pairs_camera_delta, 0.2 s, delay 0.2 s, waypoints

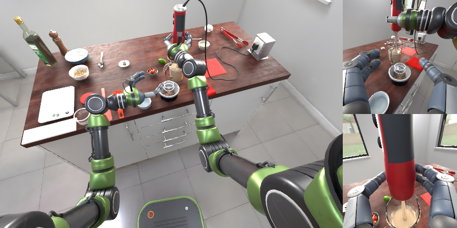R 34 -367 741, 6 -83 55, 100 5 -4, 51, tips 0 -33 145, 12 35 146, -12 35 146. L -88 -142 674, 55 -64 54, 83 49 -26, 82, tips 0 50 146, 12 -49 146, -12 -49 147. Base. Head -9 56. Camera 696, 0 -55 -83

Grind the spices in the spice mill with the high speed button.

R: position x=-1 y=-8 z=-11 rotation rx=+0.0 ry=+0.1 rz=-0.1 grip=-15 thumb thumb_x=+0 thumb_y=+26 thumb_z=-7 index index_x=+0 index_y=-22 index_z=-5 middle middle_x=+0 middle_y=-22 middle_z=-5 | L: position x=+0 y=+0 z=-1 grip=+1 thumb thumb_x=+0 thumb_y=+0 thumb_z=+0 index index_x=+0 index_y=+0 index_z=+0 middle middle_x=+0 middle_y=+0 middle_z=+0 | base forward=+0 left=+0 turn_left=+0.0
